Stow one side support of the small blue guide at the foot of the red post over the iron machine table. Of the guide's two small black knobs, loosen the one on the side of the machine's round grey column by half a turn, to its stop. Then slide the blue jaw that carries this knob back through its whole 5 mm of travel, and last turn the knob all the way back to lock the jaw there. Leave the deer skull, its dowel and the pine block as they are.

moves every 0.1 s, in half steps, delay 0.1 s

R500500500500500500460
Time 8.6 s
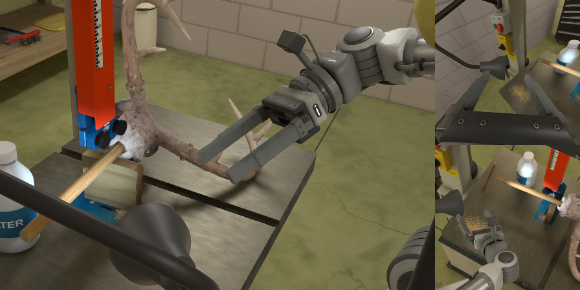C531 R509592387425545451461529587080e618544361

R498500505504502500460
R496498515512506502466
R492498527522510501500
R486498539531516502500
R483498547538518501500
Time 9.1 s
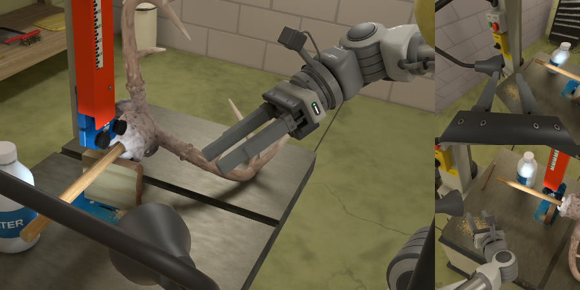C531 R507592391422549462466518592039e619546359

R482500549538520503500
R483500551540520502500
R483504551540520502500
R480504554539520500500
R480508554538520501500
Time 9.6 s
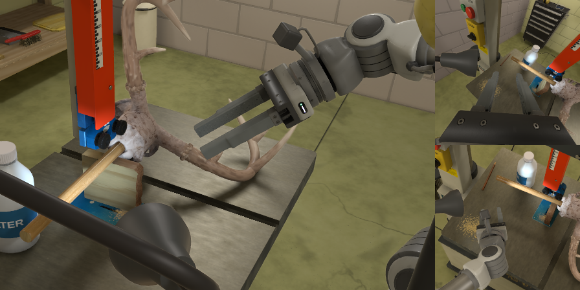C531 R503592402417555489480489597039e620548353

R478512555537520499500
R476514556539522499500
R473518559539522499500
R472522560539522499500
R470530561538522497500
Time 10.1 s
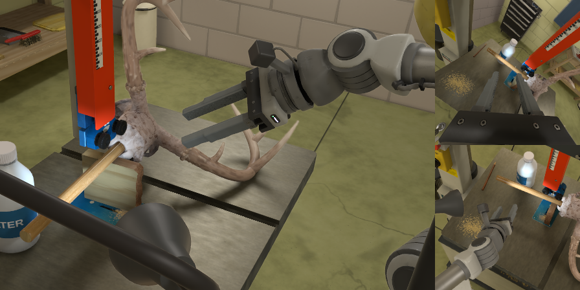C531 R497595415419554521496459591039e616548349

R464536563538524497500
R458548568534522498500
R451558573533522501500
R447568573529516503500e423452644
R439572566527510508500e391466636
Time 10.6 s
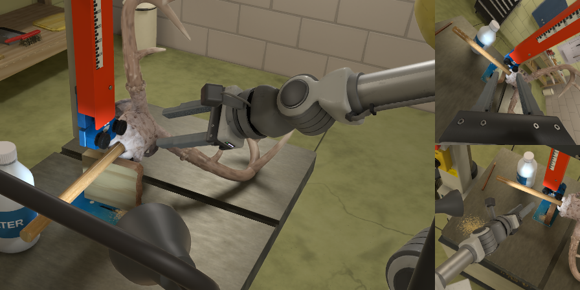C531 R488606431426545549510435575039e605541362

R435568556523500518500
R435562546518490527500
R440550533514484533500
R449534522512480534500
R461520515510480533500
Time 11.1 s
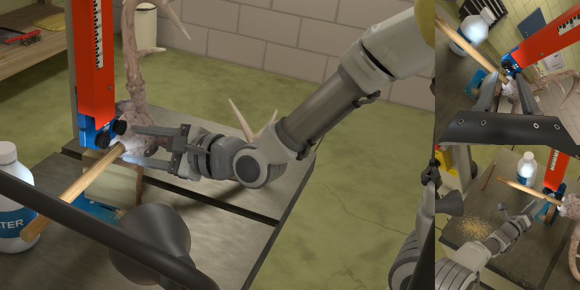C531 R473621443418523552520427565039e576537389

R471508508509480531500
R478502505507482527500
R485498505507488521500
R493496503504492514500
hold
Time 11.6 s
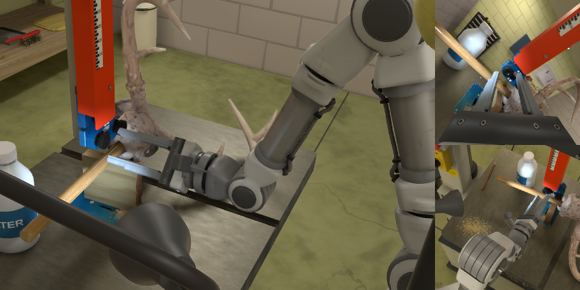C531 R467623445409502540527428564039e558543404

R498498501
hold
hold
R491500504
R484500509
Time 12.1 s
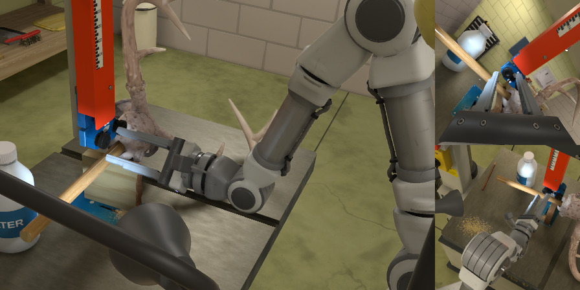C531 R466622445408500539527428564039e557544406

R479500511
R480500509
R487500506
hold
R498500501
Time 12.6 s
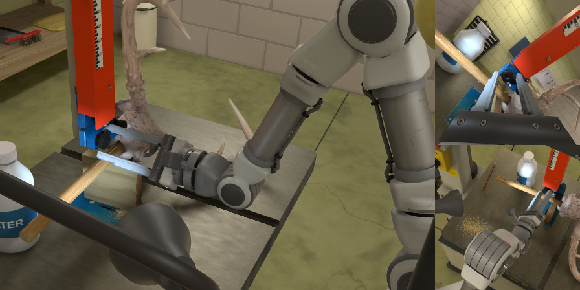C531 R462622447408500539527428564039e555545407

hold
R498500501500500500461
hold
hold
hold
R500500500511500495500
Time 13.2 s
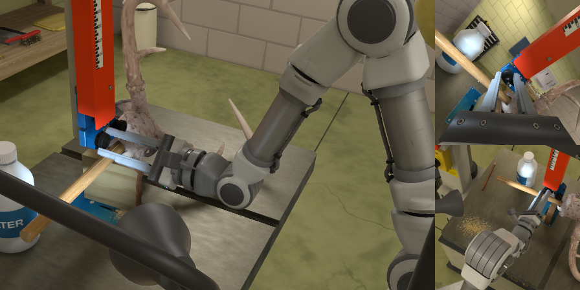C531 R462622447408500539527428564027e555545407

R500500500531500486500
R500500500557500475500
R500500500583500464500
R500500500597500458500
R500500500603500456500
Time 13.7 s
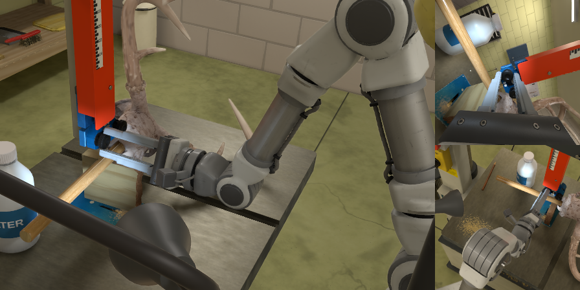C531 R462622447408500539512405529027e554545405

R500500500603500456500
R500500500603500456500
R500500500605500455500
R500500500605500455500
R500500500605498455500
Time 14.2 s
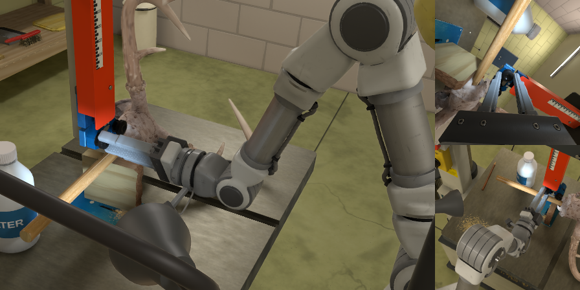C531 R462622447408500540477418448027e552545402

R500500500605500455500
R500500500603500456500e486502478
R500500500605500455500
R500500500603500456500
R500500500605498455500
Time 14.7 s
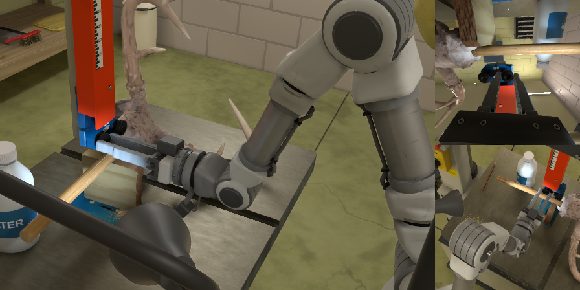C531 R462622447408500540460496408027e549546397

R500500500601498456500
R500500500592500460500
R500500500577500467500
R500500500557500475500
R500500500537500484500
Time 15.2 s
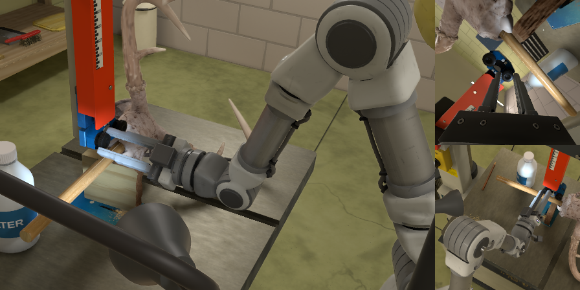C531 R462622447408500540471569434027e547546393

R500500500518500492500
hold
hold
hold
R498500496
R497500493504500498500
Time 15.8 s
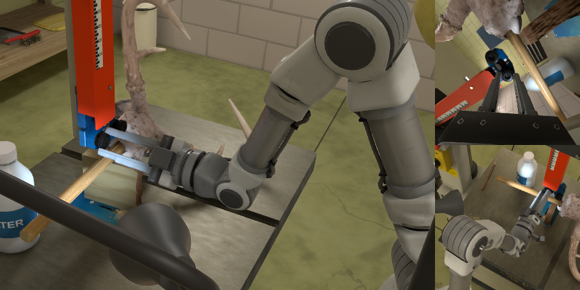C531 R462622447408500540474576440027e547546393

R495500489
R496500491500500500500
R498500494483500507500e498500496
R498500496460498517500
R498500496430498530500
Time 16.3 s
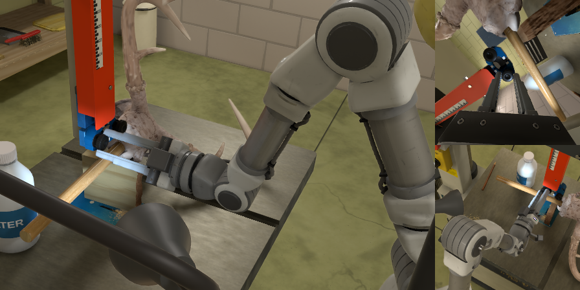C531 R461622445408500540473574439027e547546392

R498500496408500540500
R498500496397500544500
R498500496395500545500
R498500496394500546500
R498500496395500545500
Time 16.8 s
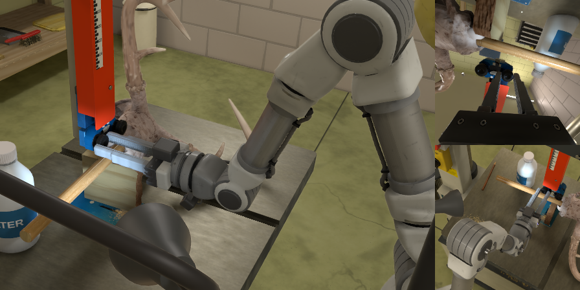C531 R461622445408500540460498408027e549545397

R498500496395500545500
R498500496396500547500
R498500496396500547500e506500513
R498500496395500545500
R498500496395498545500
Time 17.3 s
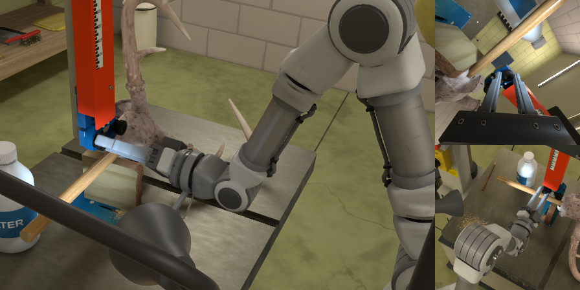C531 R461622445408500540474424440027e551545400

R498500496397498544500
R498500496396500547500
R498500496398500546500
R498500496404500544500
R498500496415498539500
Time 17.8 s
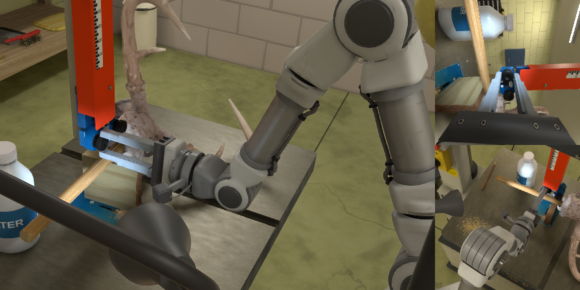C531 R461622445408500540508402520027e554545404

R498500496433498531500
R498500496453498522500
R498500496474500511500
R499500498487500506500
hold
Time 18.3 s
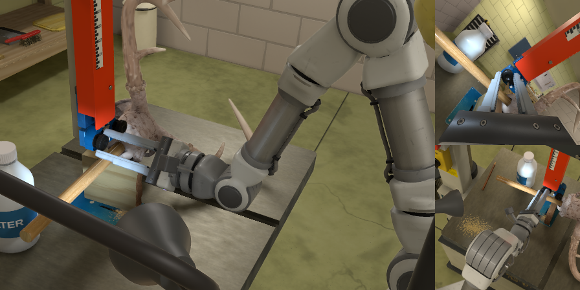C531 R461622445408500540527427562028e555545407

hold
R499500498494498502512
hold
hold
R500500500498500501500
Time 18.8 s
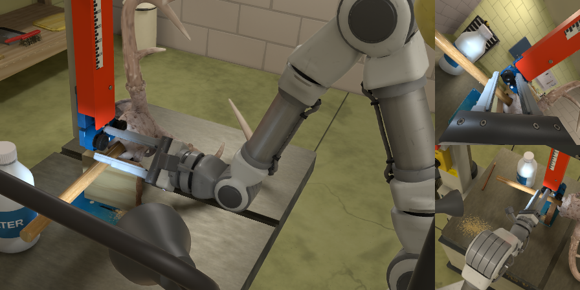C531 R461622445408500539527429564039e555545407

R502500499
R511500495
R523498492499500498500
R533490486495500489500
R542480482490500478521
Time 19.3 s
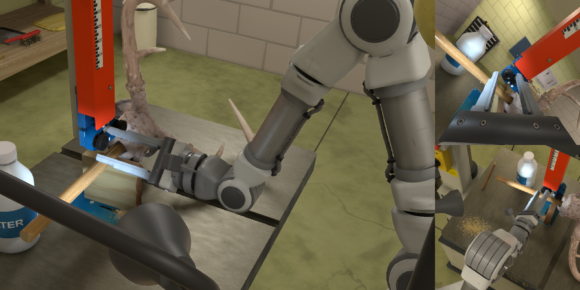C531 R463622444408500539527429565039e556545407

R550468479486500469500
R555462476485500465500
R552460475485500465500
R549464477486500469500
R539474485490500476500
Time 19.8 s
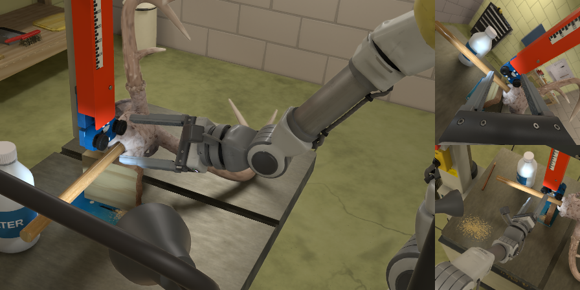C531 R474615439411525538511432572060e582536387

R528482490492500482500
R515490495
R506496498
hold
hold
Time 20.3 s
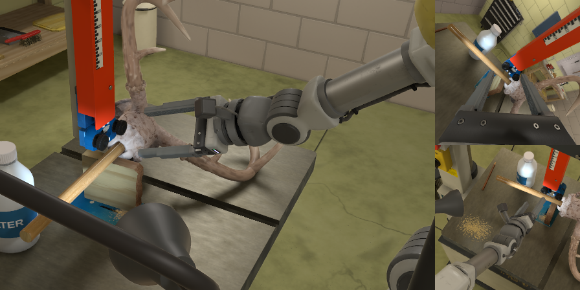C531 R481611437415538536503435576060e594537377

hold
hold
hold
hold
hold
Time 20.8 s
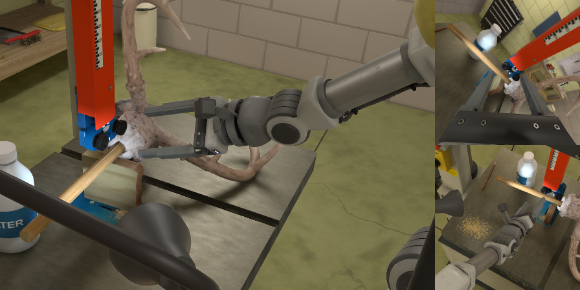C531 R481611437415538536503435576060e594537377

hold
hold
hold
hold
hold
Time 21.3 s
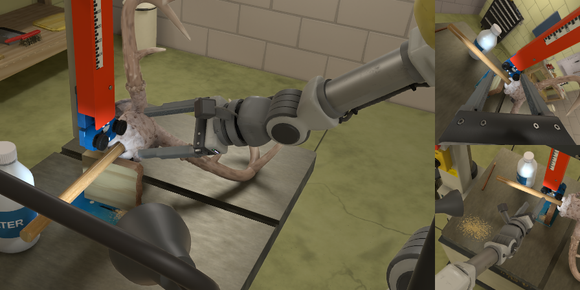C531 R481611437415538536503435576060e594537377

done
